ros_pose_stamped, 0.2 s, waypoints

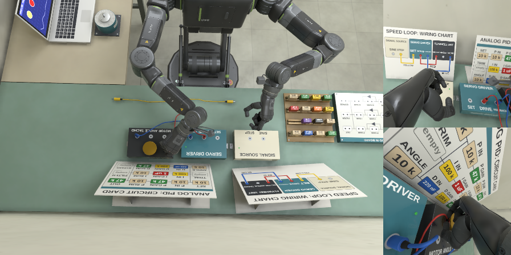R 671 -197 898, -13 -47 -87, 94 -34 4, 2, tips 17 34 106, 18 58 108, 7 44 65, -9 41 58, -21 40 53. L 584 130 996, 23 -60 -77, -93 -36 0, 14, tips 17 -26 107, 17 -68 108, 6 -43 74, -10 -40 66, -22 -39 60. Base. Camera 899 -122 2066, -26 2 -97, -1 100 3
right_pose: {position: {x: 0.6710, y: -0.1967, z: 0.8976}, orientation: {x: 0.795, y: 0.551, z: -0.194, w: 0.161}}
right_gripper: {position: 0.0021}
right_thumb: {thumb_x: 0.0173, thumb_y: 0.0337, thumb_z: 0.1062}
right_index: {index_x: 0.0183, index_y: 0.0579, index_z: 0.1083}
right_middle: {middle_x: 0.0067, middle_y: 0.0436, middle_z: 0.0654}
right_ring: {ring_x: -0.0095, ring_y: 0.0405, ring_z: 0.0581}
right_little: {little_x: -0.0213, little_y: 0.0404, little_z: 0.0526}
left_pose: {position: {x: 0.5835, y: 0.1296, z: 0.9963}, orientation: {x: 0.776, y: -0.530, z: 0.283, w: 0.193}}
left_gripper: {position: 0.0145}
left_thumb: {thumb_x: 0.0168, thumb_y: -0.0262, thumb_z: 0.1068}
left_index: {index_x: 0.0171, index_y: -0.0680, index_z: 0.1078}
left_middle: {middle_x: 0.0064, middle_y: -0.0433, middle_z: 0.0740}
left_ring: {ring_x: -0.0100, ring_y: -0.0404, ring_z: 0.0657}
left_little: {little_x: -0.0217, little_y: -0.0389, little_z: 0.0598}
base: {forward: 0.0000, left: 0.0000, turn_left: 0.000}

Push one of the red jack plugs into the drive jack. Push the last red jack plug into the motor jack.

right_pose: {position: {x: 0.6614, y: -0.1981, z: 0.9035}, orientation: {x: 0.812, y: 0.561, z: -0.118, w: 0.106}}
right_gripper: {position: 0.0000}
right_thumb: {thumb_x: 0.0178, thumb_y: 0.0382, thumb_z: 0.1042}
right_index: {index_x: 0.0198, index_y: 0.0514, index_z: 0.1048}
right_middle: {middle_x: 0.0067, middle_y: 0.0441, middle_z: 0.0633}
right_ring: {ring_x: -0.0105, ring_y: 0.0415, ring_z: 0.0567}
right_little: {little_x: -0.0211, little_y: 0.0409, little_z: 0.0518}
left_pose: {position: {x: 0.5835, y: 0.1296, z: 0.9962}, orientation: {x: 0.776, y: -0.530, z: 0.282, w: 0.194}}
left_thumb: {thumb_x: 0.0169, thumb_y: -0.0261, thumb_z: 0.1068}
left_index: {index_x: 0.0171, index_y: -0.0685, index_z: 0.1081}
left_middle: {middle_x: 0.0064, middle_y: -0.0433, middle_z: 0.0742}
left_ring: {ring_x: -0.0101, ring_y: -0.0406, ring_z: 0.0657}
left_little: {little_x: -0.0214, little_y: -0.0389, little_z: 0.0598}
